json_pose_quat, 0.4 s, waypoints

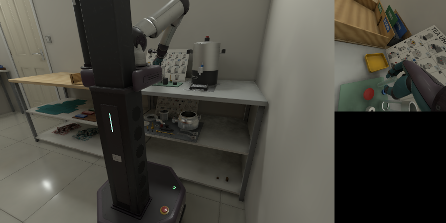R 616 160 867, 0 0 -100, 64 77 0, 19, tips 15 29 124, 24 63 125, 6 63 125, -10 40 66, -21 39 60. Base. Camera -598 -419 1044, 86 35 -37, 37 -93 -2
{"arm": {"position": [0.616, 0.160, 0.867], "rotation": [0.002, 0.339, 0.941, 0.000], "gripper": 0.019, "thumb": [0.015, 0.029, 0.124], "index": [0.024, 0.063, 0.125], "middle": [0.006, 0.063, 0.125], "ring": [-0.010, 0.040, 0.066], "little": [-0.021, 0.039, 0.060]}, "base": [0.000, 0.000, 0.000]}

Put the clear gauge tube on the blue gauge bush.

{"arm": {"position": [0.616, 0.159, 0.861], "rotation": [-0.002, 0.343, 0.939, 0.000], "gripper": 0.006, "thumb": [0.015, 0.034, 0.124], "index": [0.024, 0.054, 0.126], "middle": [0.006, 0.055, 0.125]}, "base": [0.000, -0.001, 0.000]}
